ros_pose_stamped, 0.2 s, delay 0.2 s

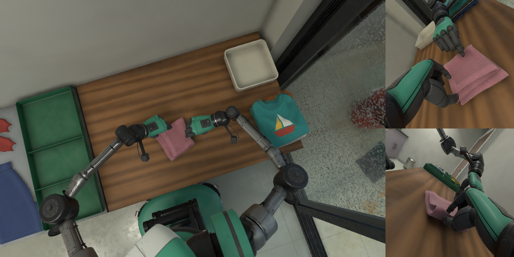R 456 -190 36, 0 56 -83, 2 83 56, 1, tips 17 33 124, 16 53 125, 7 45 63, -10 43 56, -22 42 51. L 505 -88 50, 0 -7 -100, -19 98 -7, 27, tips 15 -18 125, 15 -76 126, 6 -43 75, -10 -41 66, -21 -39 60. Base. Camera 301 -155 1164, 16 -5 -99, -32 -95 0
right_pose: {position: {x: 0.4560, y: -0.1904, z: 0.0360}, orientation: {x: -0.009, y: -0.957, z: -0.291, w: 0.002}}
right_gripper: {position: 0.0009}
right_thumb: {thumb_x: 0.0168, thumb_y: 0.0331, thumb_z: 0.1243}
right_index: {index_x: 0.0164, index_y: 0.0533, index_z: 0.1254}
right_middle: {middle_x: 0.0065, middle_y: 0.0448, middle_z: 0.0630}
right_ring: {ring_x: -0.0099, ring_y: 0.0430, ring_z: 0.0559}
right_little: {little_x: -0.0218, little_y: 0.0420, little_z: 0.0510}
left_pose: {position: {x: 0.5053, y: -0.0882, z: 0.0502}, orientation: {x: 0.095, y: -0.995, z: 0.033, w: 0.001}}
left_gripper: {position: 0.0269}
left_thumb: {thumb_x: 0.0147, thumb_y: -0.0179, thumb_z: 0.1246}
left_index: {index_x: 0.0152, index_y: -0.0760, index_z: 0.1258}
left_middle: {middle_x: 0.0063, middle_y: -0.0435, middle_z: 0.0748}
left_ring: {ring_x: -0.0097, ring_y: -0.0407, ring_z: 0.0662}
left_little: {little_x: -0.0214, little_y: -0.0394, little_z: 0.0596}
base: {forward: 0.0000, left: 0.0000, turn_left: 0.000}

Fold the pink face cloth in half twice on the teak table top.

right_pose: {position: {x: 0.4561, y: -0.1905, z: 0.0359}, orientation: {x: -0.009, y: -0.957, z: -0.291, w: 0.002}}
right_gripper: {position: 0.0000}
right_thumb: {thumb_x: 0.0165, thumb_y: 0.0473, thumb_z: 0.1199}
right_index: {index_x: 0.0187, index_y: 0.0388, index_z: 0.1193}
right_middle: {middle_x: 0.0065, middle_y: 0.0444, middle_z: 0.0630}
right_ring: {ring_x: -0.0103, ring_y: 0.0425, ring_z: 0.0559}
right_little: {little_x: -0.0212, little_y: 0.0412, little_z: 0.0516}
left_pose: {position: {x: 0.5052, y: -0.0892, z: 0.0444}, orientation: {x: 0.095, y: -0.995, z: 0.034, w: 0.001}}
left_gripper: {position: 0.0270}
left_thumb: {thumb_x: 0.0149, thumb_y: -0.0176, thumb_z: 0.1246}
left_middle: {middle_x: 0.0062, middle_y: -0.0443, middle_z: 0.0744}
left_ring: {ring_x: -0.0098, ring_y: -0.0408, ring_z: 0.0662}
left_little: {little_x: -0.0212, little_y: -0.0394, little_z: 0.0596}
base: {forward: 0.0000, left: 0.0002, turn_left: 0.000}
